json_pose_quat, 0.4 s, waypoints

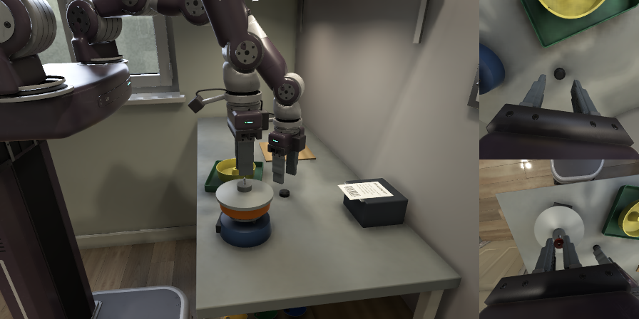R 414 -152 165, 0 -1 -100, -11 99 -1, 19. L 534 -6 65, 0 1 -100, 71 70 0, 50. Base. Camera 363 -721 437, 7 91 -41, 100 -8 -2
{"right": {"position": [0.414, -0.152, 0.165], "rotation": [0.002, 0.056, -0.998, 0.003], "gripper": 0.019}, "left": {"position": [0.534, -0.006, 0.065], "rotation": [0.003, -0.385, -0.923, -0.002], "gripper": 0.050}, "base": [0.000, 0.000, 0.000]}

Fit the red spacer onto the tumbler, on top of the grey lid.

{"right": {"position": [0.413, -0.153, 0.164], "rotation": [0.003, 0.056, -0.998, 0.002], "gripper": 0.000}, "left": {"position": [0.536, -0.003, 0.057], "rotation": [0.000, -0.378, -0.926, -0.002]}}
